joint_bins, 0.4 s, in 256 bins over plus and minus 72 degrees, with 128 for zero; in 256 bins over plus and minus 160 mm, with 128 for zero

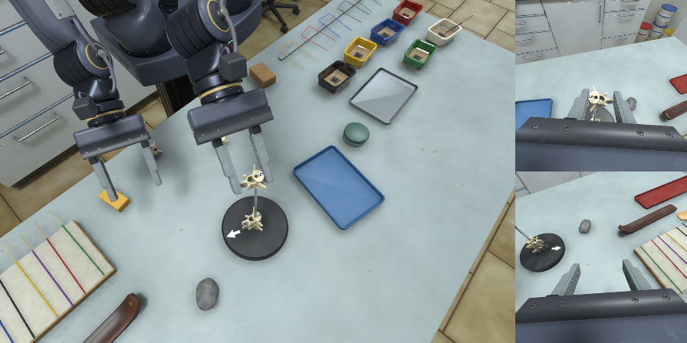R joints 38 16 11 123 -161 19 140, 485 -421 120, 72 -25 -64, -32 -95 0, 70. L joints -52 76 -20 37 -31 36 46, 659 -290 223, 78 -26 -57, -32 -95 0, 39. Torso joints 527. Camera 815 -429 611, -36 35 -87, 68 74 2

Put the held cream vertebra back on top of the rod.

128 128 128 128 128 128 128 162 128 129 127 130 127 126 130 79 128
